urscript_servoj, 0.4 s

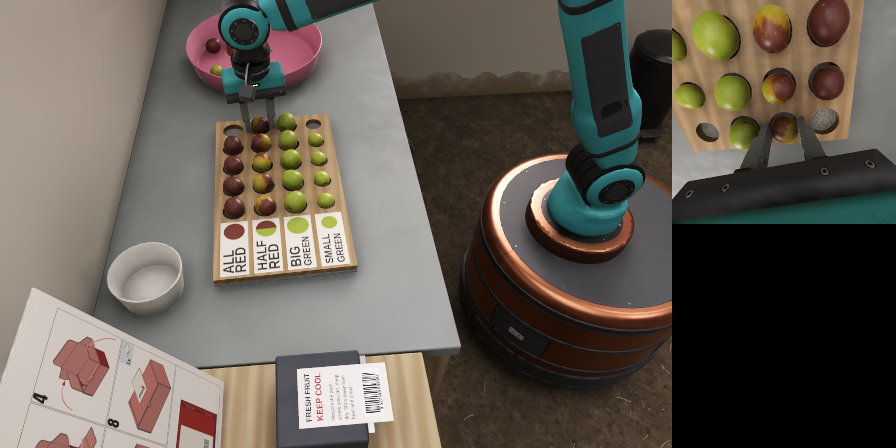R joints -5 21 87 0 73 80, 850 63 34, 0 0 -100, 97 24 0, 36. Camera 703 901 721, -1 -64 -77, -100 1 0
servoj([-0.0787, 0.3588, 1.5110, 0.0047, 1.2710, 1.4020])
rq_move(173)

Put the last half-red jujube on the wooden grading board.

servoj([-0.0780, 0.3589, 1.5073, 0.0047, 1.2757, 1.4014])
rq_move(138)
